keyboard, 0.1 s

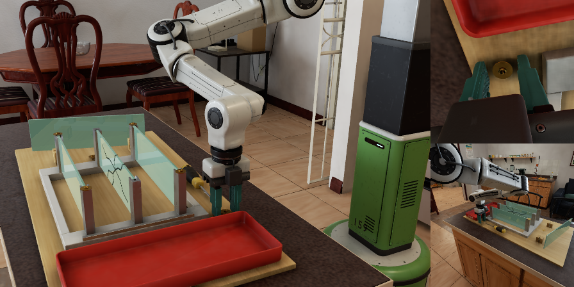R 28 522 976, 0 100 1, -90 1 -43, 35. Base. Camera 551, 0 35 94, 100 -1 0

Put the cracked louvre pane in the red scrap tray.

> r13
